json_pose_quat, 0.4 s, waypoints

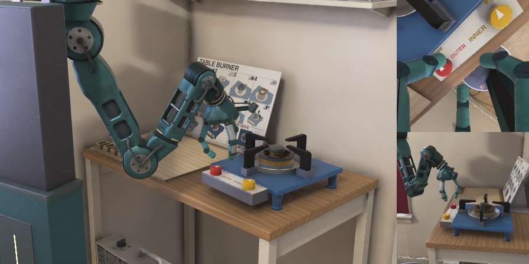R 354 -247 140, 8 -9 -99, -100 5 -9, 51, tips 0 -34 153, 29 17 152, -29 17 152. Base. Camera -923 -949 646, 81 50 -29, 52 -85 0
{"arm": {"position": [0.354, -0.247, 0.140], "rotation": [0.003, 0.688, -0.723, 0.062], "gripper": 0.051, "thumb": [0.000, -0.034, 0.153], "index": [0.029, 0.017, 0.152], "middle": [-0.029, 0.017, 0.152]}, "base": [0.000, 0.000, 0.000]}

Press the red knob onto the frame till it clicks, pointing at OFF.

{"arm": {"position": [0.305, -0.321, 0.182], "rotation": [0.047, 0.581, -0.802, 0.130], "index": [0.030, 0.017, 0.152]}}
